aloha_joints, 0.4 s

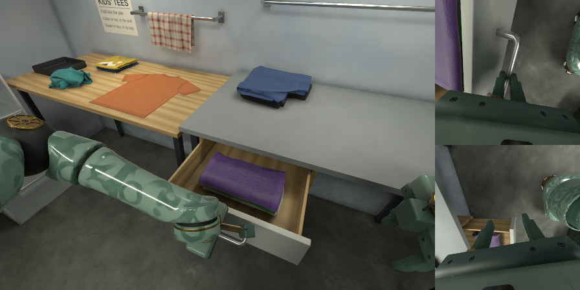R joints 129 67 -111 140 -122 99 138, 405 -262 911, 18 -2 -98, -98 12 -18, 60. L joints 99 23 -115 118 -153 80 159, 462 54 742, 35 -9 -93, -89 26 -36, 12. Torso joints 210. Base. Head 8 40. Camera 208 12 1253, 76 11 -64, 14 -99 0
[1.734, 0.399, -2.012, 2.052, -2.676, 1.400, 2.769, 0.11, 2.252, 1.173, -1.929, 2.436, -2.132, 1.725, 2.406, 0.55, 0.210, 0.000, 0.000, 0.000, 0.141, 0.698]

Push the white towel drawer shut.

[1.731, 0.352, -1.970, 1.877, -2.582, 1.328, 2.665, 0.00, 2.256, 1.175, -1.928, 2.435, -2.129, 1.727, 2.402, 0.55, 0.209, 0.000, 0.000, 0.000, 0.142, 0.698]
